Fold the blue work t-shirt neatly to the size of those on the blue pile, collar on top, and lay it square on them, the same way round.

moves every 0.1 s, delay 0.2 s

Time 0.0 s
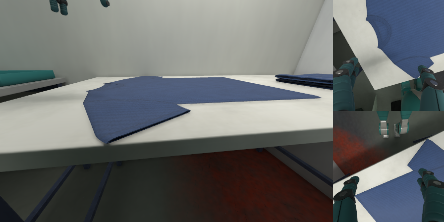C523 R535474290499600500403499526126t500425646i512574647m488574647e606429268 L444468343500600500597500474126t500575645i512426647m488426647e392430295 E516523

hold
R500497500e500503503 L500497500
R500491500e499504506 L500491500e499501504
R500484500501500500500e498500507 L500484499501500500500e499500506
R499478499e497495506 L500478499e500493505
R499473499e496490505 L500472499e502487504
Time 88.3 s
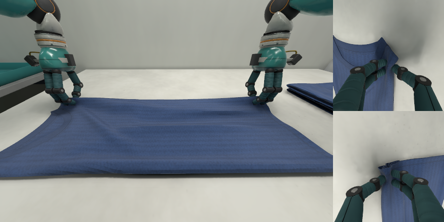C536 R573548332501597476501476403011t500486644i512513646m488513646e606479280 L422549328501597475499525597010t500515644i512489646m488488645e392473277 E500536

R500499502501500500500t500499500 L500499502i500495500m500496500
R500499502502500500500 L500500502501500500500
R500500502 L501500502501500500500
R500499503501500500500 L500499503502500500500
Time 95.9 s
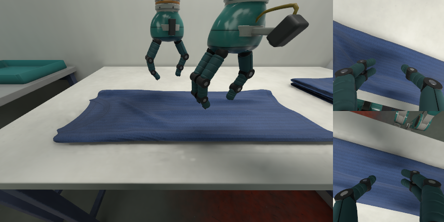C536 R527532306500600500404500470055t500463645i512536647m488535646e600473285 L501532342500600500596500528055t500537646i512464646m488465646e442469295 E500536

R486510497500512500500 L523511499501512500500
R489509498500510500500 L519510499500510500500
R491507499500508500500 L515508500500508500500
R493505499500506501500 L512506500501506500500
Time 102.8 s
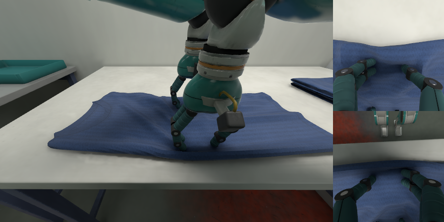C536 R518552292498600500400498499054t500464645i512535647m488535647e593487286 L517553331499600500600501501054t500536645i512465646m488465647e456480292 E500536

R501503500t500505500i500495500m500495500 Lt500495500i500505500m500505500
Rt500505500i500495500m500495500 Lt500495500m500505500
R501504500t500505500i500495500m500495500 Lt500495500i500504500m500505500
Rt500505500i500495500m500495500 Lt500495500i500504500m500505500
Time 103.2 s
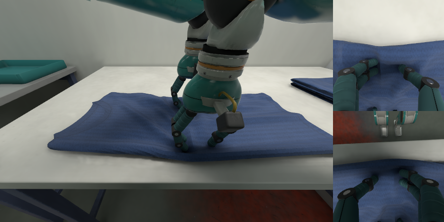C536 R517552292498600500400498499044t500470646i512531647m488530647e593487286 L517553331499600500600501501043t500530646i512470646m488470647e456480293 E500536

R501503500t500505500i500495500m500495500 Lt500495500i500504501m500505500
Rt500505500i500495500m500495500 Lt500495500i500504501m500505500
Rt500505500i500495500m500495500 Lt500495500i500504500m500505500
Rt500505500i500495500m500495500 Lt500495500i500505500m500505500
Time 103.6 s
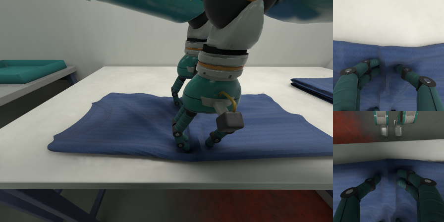C536 R517552292498600500400498499034t500475646i512527647m488525647e593487286 L517553331499600500600501501033t500524646i512473646m488475647e456480293 E500536

Rt500505500i500495500m500495500 Lt500495500m500505500
Rt500505500i500495500m500495500 Lt500495500i500504500m500505500
Rt500505500i500495500m500495500 Lt500495500i500504501m500505500
Rt500505500i500495500m500495500 Lt500495500m500505500
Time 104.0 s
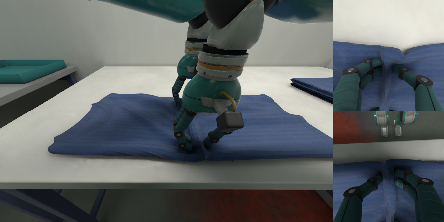C536 R517552292498600500400498499026t500479646i512522647m488521646e593487286 L517553331499600500600501501025t500520646i512477646m488479646e456480293 E500536

Rt500506500i500495500m500495500 Lt500494499i500504500m500505500
Rt500506500i500495500m500495500 Lt500494499i500505500m500505500
Rt500506500i500495500m500495500 Lt500494500m500505500
Rt500506499i500495500m500495500 Lt500495500i500504500m500505500
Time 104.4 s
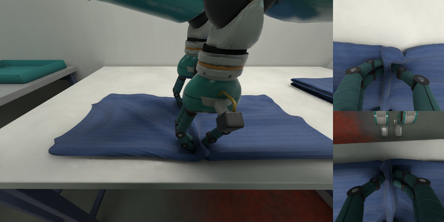C536 R517552292498600500400498499015t500485646i512517647m488516646e593487286 L517553331499600500600501501014t500514646i512481646m488484647e456480293 E500536

Rt500507499i500495500m500495500 Lt500494500i500504501m500505500
Rt500501499i500494500m500495500 Lt500499499i500504500m500506499
Rt500501499m500499499 Li500505500m500502499
Rt500509497i500494498m500494498 Li500506500
Rt500520491i500487494m500486494
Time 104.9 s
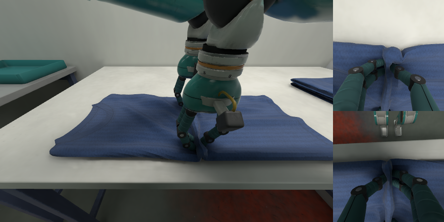C536 R517551292498600500400498499007t500488646i512512647m488512647e593487286 L517553331499600500600501501008t500511647i512485647m488487647e456480293 E500536

Rt500529483i500480489m500479490 Lt500492497i500505498m500506498
Rt500530482i500478489m500477489 L501503500t500481490i500512494m500514494
Rt500529482 Lt500472484i500519490m500522490
L500503500t500471483i500520490m500522489
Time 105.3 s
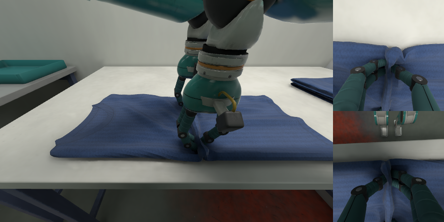C536 R517552292498600500400498499003t500491646i512510646m488511646e593487286 L517553331499600500600501501006t500511646i512489646m488488646e456480293 E500536

Lt500472483
L500504500
hold
Lm500521490
hold
R501504499
hold
L499505500
hold
L500504500
R501503500
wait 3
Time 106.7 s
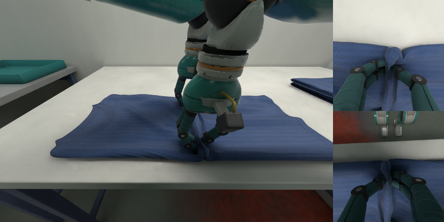C536 R517552292498600500400498499003t500491646i512510646m488511646e593487286 L518553331499600500600501501003t500509645i512489645m488490646e456480292 E500536

R501504500 L499503500
hold
R501503499 L500504500
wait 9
R500502500 L499502500
R500500500 L498500501
R499496501500500499500 L497496502
R497491502 L496491503
R494485502500500499500 L495486504
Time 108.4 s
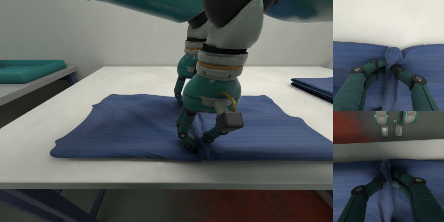C536 R517552292498600500400498499003t500491646i512510646m488511646e593487286 L517553331499600500600501501003t500509645i512489645m488490646e455480293 E500536

R493482503 L494483504
R492481504500500499500 L492481504
R491481504 L491480504
R491481504 L490481504
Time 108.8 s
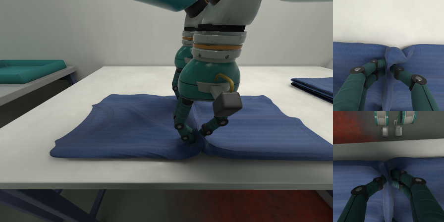C536 R515545293500600500400500499003t500491646i512510646m488511646e590484288 L515547332499600500600501501003t500509645i512489645m488490646e453476293 E500536

R490481504 L489481504499500500500
R489482504 L489481504
R488482504 L488482505
R488482504 L488482505
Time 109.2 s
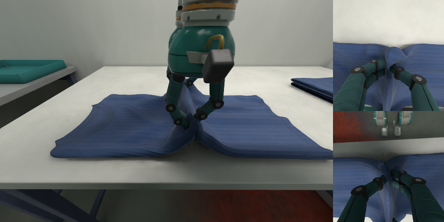C536 R511537295500600500400500499003t500491646i512510646m488511646e586480290 L511538334500600500600500501003t500509645i512489645m488490646e448472294 E500536

R487481504 L488481504
R486482504 L486482504
R486482504 L486483504
R486483504 L486483504
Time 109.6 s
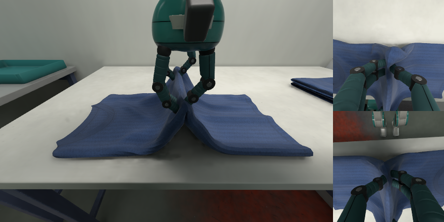C536 R506528296500600500400500499003t500491646i512510646m488511646e580475293 L505529336500600500600500501003t500509645i512489645m488490646e444467295 E500536

R486484504 L487484504
R487487504 L489487503
R490490503 L490490502
R493494501 L493494501
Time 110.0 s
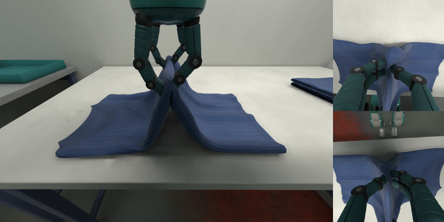C536 R500521298500600499400500499003t500491646i512510646m488511646e574471295 L500523338500600500600500501003t500509645i512489645m488490646e439463295 E500536

R496496501 L496497501
L499498501
hold
hold
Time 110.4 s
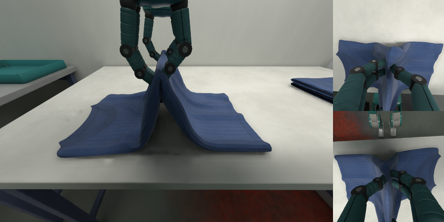C536 R496517299500600499400500499003t500491646i512510646m488511646e570469295 L496519338500600499600500501003t500509645i512489645m488490646e436461295 E500536

hold
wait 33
R499499500 L499499500
R497497500 L497497500
R494494500 L494494500
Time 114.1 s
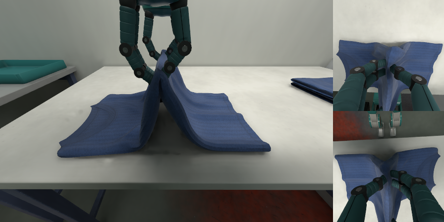C536 R496517299500600499400500499003t500491646i512510646m488511646e570469295 L496518338500600499600500501003t500509645i512489645m488490646e436461295 E500536

R492492501501500499500 L492492500
R490489501 L489488501
R488486500501500500500 L487485501
R484483500 L485482500
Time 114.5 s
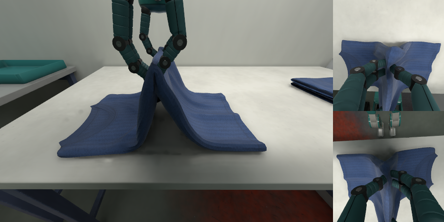C536 R494515299501600500400501499003t500491646i512510646m488511646e567467296 L494516338500600499600500501003t500509645i512489645m488490646e434460295 E500536

R482480501501500500500 L483481500
R482478502e482478500 L481479500
R482478501501500500500e484470498 L481477501
R482477501e483474497 L482476501
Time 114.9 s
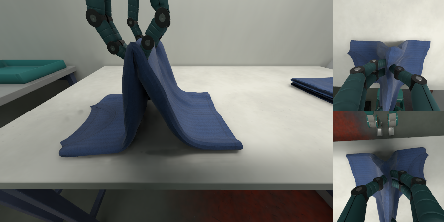C536 R487507299501600501400501499003t500491646i512510646m488511646e560463296 L487509339500600500600500501003t500509645i512489645m488490646e429456293 E500536

R482477501501501500500e482481496 L483476501
R483478501501501500500 L483478501500500500500
R484476501502500501500 L484476501
R485476501 L484477500501500500500
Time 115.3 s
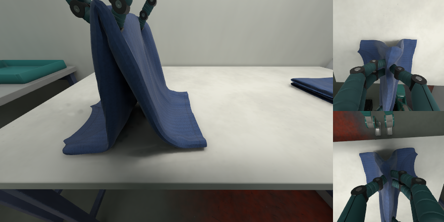C536 R479497299501600502400501499003t500491646i512510646m488511646e553452295 L479499339500600499600500501003t500509645i512489645m488490646e423451292 E500536

R485476501501500500500e484478493 L485476500
R484476501502500500500e484473491 L485476501
R485476501502500500500e484476490 L486476501501500500500
R486476501502500500500 L486476500e493484493
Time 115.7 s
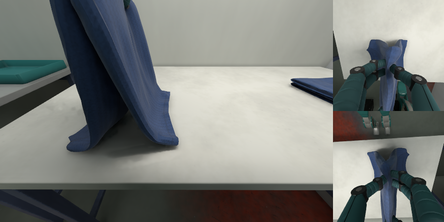C536 R473488300500600503400500499003t500491646i512510646m488511646e545444292 L473490339500600501600500501003t500509645i512489645m488490646e419446289 E500536

R486475501502500500500 L487474500501500500500e495479492
R487475501502500500500 L486476501501500500500e495483493
R487474501502500500500e484480487 L487475501502500500500e496482492
R488476501502500500500e485477485 L488477501e498482492
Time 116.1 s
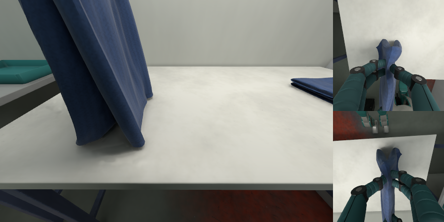C536 R467478300500600506400500499003t500491646i512510646m488511646e538436288 L467479339500600502600500501003t500509645i512489645m488490646e416439287 E500536

R488476500502500500500e486480485 L489476500501500500500e499483492
R490479501502500500500 L491480500501500500500e499486493
R492482501 L492482501e500484492
R494486501 L494486501501500500500e501490496
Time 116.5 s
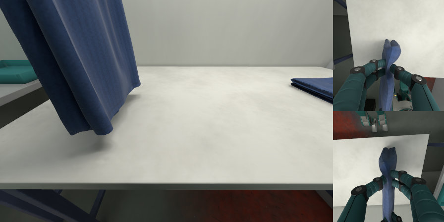C536 R461467300501600509400501499003t500491646i512510646m488511646e531427282 L461468339500600504600500501003t500509645i512489645m488490646e415432283 E500536

R496489500501500500500 L496489500e501496499
R497492500 L497492500e501495498
R498494500 L498495500e501495498
L499498500e501500501
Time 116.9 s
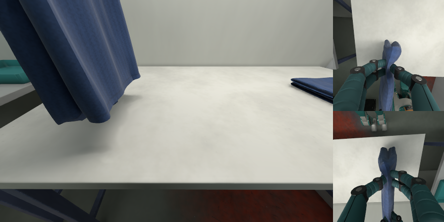C536 R458459300501599510400501499003t500491646i512510646m488511646e527424278 L458460340500600505600500501003t500509645i512489645m488490646e415427281 E500536

hold
hold
hold
hold
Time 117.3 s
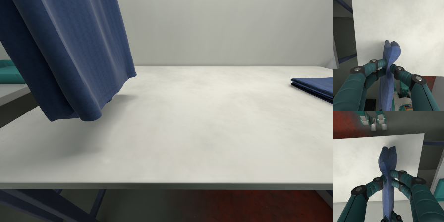C536 R457458300501599511400501499003t500491646i512510646m488511646e526423277 L457459340500600505600500501003t500509645i512489645m488490646e415426281 E500536

hold
hold
hold
hold
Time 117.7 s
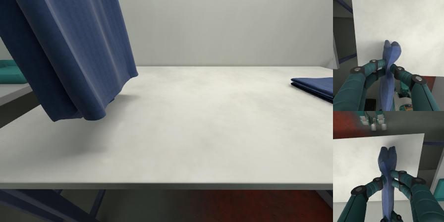C536 R457457300501599511400501499003t500491646i512510646m488511646e526423277 L457459340500600505600500501003t500509645i512489645m488490646e415426281 E500536

hold
hold
hold
hold
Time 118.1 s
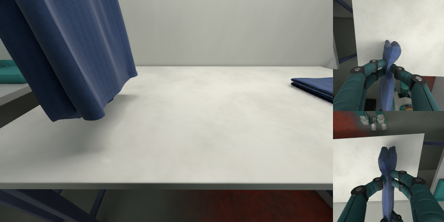C536 R457457300501599511400501499003t500491646i512510646m488511646e526423277 L457459340500600505600500501003t500509645i512489645m488490646e415426281 E500536

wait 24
R501499500 L501500500501499501500
R503499500500499501500
R505499499500498501500 L502499500500499500500
R507499499500498500500 L503499500500498500500
R508499499500497500500 L504499499501497500500
R510499499501496499500 L505499499501496500500
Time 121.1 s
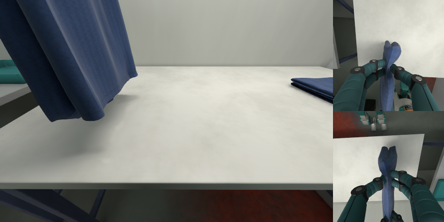C536 R458457300500599511400500498003t500491646i512510646m488511646e528423278 L457459340500600506600500502003t500509645i512489645m488490646e416426281 E500536

R513499499501495499500e515495503 L506498498501495499500
R515499499500495499500e518491501 L507499498501494499500
R517498499500494499500e520493502 L508499498501493499500
R519498498500493499500e520496504 L509499497500493500500
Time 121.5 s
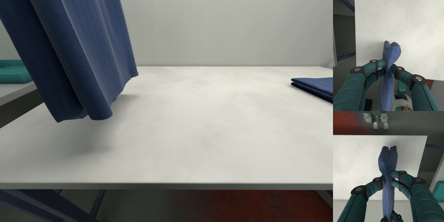C536 R463457300500599512400501492003t500491646i512510646m488511646e533422280 L460458339499600507600500508003t500509645i512489645m488490646e416426281 E500536

R521498498500492499500 L510497496501492500500
R523498498501491499500 L511498496501491499500
R526499499501490499500e528496503 L512499496501490499500
R528498499500489498500e530492499 L513498495502489499500
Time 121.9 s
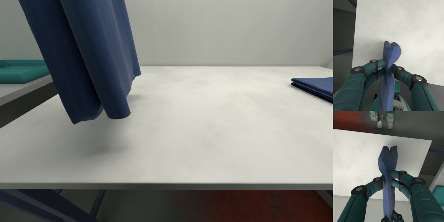C536 R471456299500599512402502481003t500491646i512510646m488511646e542420282 L463458338499600508598499519003t500509645i512489645m488490646e418425281 E500536

R529497499500489498500e528494499 L515497494502489499500
R529497499501488498500e529498500 L515497493502488498500
R530498499501488498500 L515498493502488498500
R530499500500488498500 L514499493501488498500
